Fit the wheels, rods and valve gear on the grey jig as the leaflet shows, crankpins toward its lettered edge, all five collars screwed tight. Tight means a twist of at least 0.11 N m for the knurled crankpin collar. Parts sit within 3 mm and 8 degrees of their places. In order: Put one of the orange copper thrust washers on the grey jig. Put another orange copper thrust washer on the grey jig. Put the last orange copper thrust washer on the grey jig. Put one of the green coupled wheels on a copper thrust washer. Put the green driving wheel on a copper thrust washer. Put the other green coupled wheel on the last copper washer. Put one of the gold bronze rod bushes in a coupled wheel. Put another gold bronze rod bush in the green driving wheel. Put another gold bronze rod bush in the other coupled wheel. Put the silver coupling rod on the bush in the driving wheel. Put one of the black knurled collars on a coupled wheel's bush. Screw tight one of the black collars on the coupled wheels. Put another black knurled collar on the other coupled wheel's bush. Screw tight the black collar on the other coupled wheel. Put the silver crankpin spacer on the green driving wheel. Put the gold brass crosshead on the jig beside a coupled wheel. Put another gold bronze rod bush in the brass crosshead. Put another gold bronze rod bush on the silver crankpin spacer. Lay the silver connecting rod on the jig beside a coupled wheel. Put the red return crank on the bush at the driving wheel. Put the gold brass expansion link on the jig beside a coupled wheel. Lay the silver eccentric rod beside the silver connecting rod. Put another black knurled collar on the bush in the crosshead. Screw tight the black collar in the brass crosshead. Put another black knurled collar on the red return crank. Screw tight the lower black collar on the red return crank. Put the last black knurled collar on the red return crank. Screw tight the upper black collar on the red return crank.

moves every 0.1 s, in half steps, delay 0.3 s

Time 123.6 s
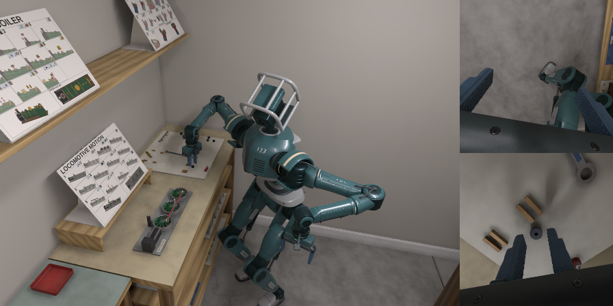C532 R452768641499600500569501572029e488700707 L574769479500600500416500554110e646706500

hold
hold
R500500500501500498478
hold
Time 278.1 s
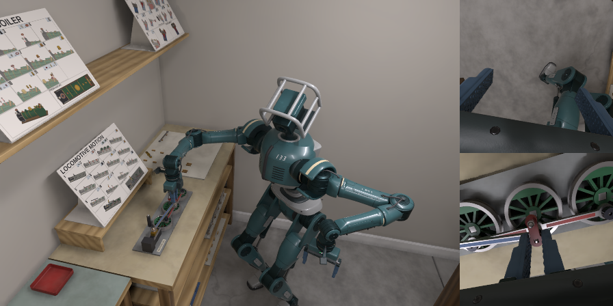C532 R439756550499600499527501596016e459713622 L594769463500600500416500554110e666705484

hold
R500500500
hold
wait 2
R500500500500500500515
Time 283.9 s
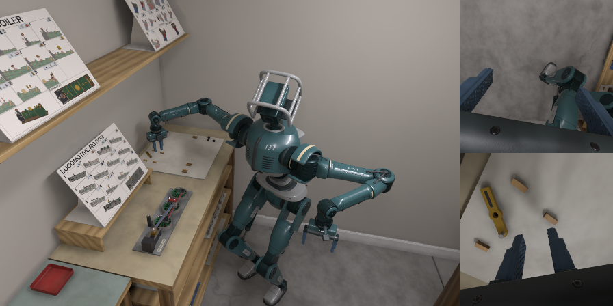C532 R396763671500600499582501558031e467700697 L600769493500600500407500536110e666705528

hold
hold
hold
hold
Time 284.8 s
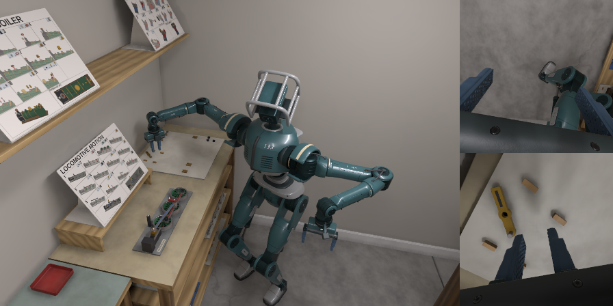C532 R395763671500600499581501558031e466700697 L600769494500600500407500536110e666705529

R455510505
R470520504
R485518502
R496514501
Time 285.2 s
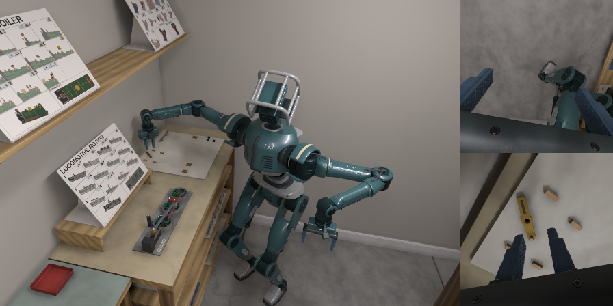C532 R385760672499600499581501558031e459702692 L600769494500600500407500536110e666705529

R500508500
hold
R500502500
hold
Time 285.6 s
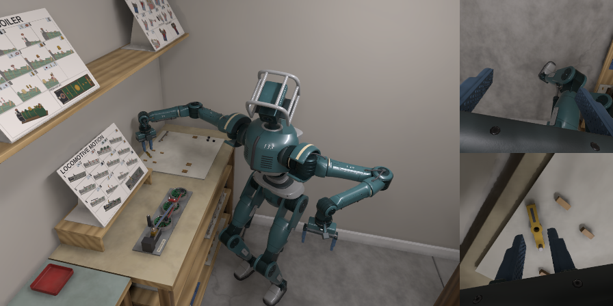C532 R383763672499600500581501558031e456703689 L600769494500600500407500536110e666705529

hold
hold
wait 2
R502500501
hold
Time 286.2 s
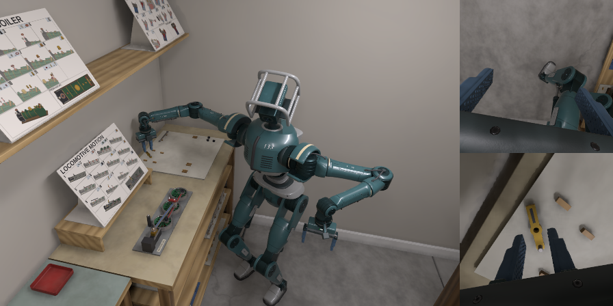C532 R383763672499600500581501558031e456703689 L600769494500600500407500535110e666705529

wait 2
R498512499499502502500
R498524499498502501500
R498530499
R498530499
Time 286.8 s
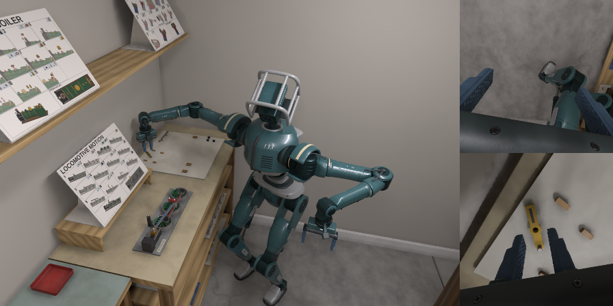C532 R383763672499600500582501558031e456703689 L600769494500600500407500536110e666705529

R500524500
R502518501
hold
hold
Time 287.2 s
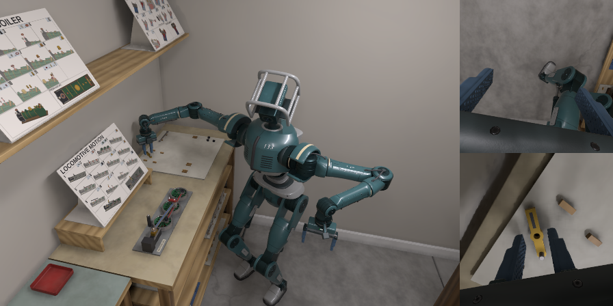C532 R382770672499600499582502557031e456704688 L600769494500600500407500536110e666705529

R500500500
R500500500500500500476
hold
hold
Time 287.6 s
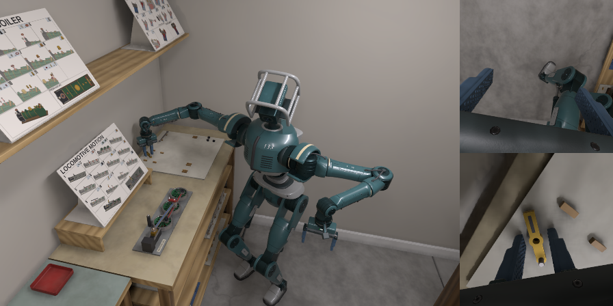C532 R383771672499600499582502557031e456704688 L600769494500600500407500535110e666705529

hold
hold
hold
hold
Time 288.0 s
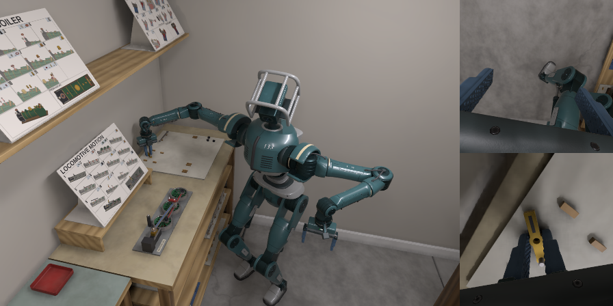C532 R383771672498600499582502557017e456704688 L600769494500600500407500536110e666705529

hold
R500494500
R501484498
R501454496
R503426488
R515406469
R528404443500496500500
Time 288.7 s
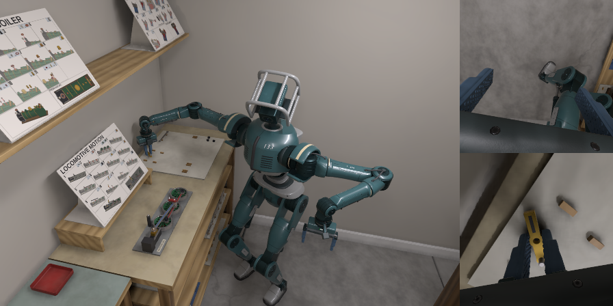C532 R383767672499600499582502557017e456703689 L600769494500600500407500536110e666705529

R543430416500492500500
R555464397500488500500
R560488384499486498500
R561498380499484498500
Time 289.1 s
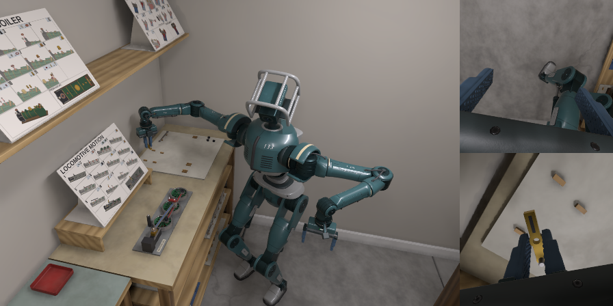C532 R388749661498600499580503559017e458702691 L600769494500600500407500535110e666705529

R564502378499482498500
R563502380499482498500
R559502379499480498500
R556502376500478500500
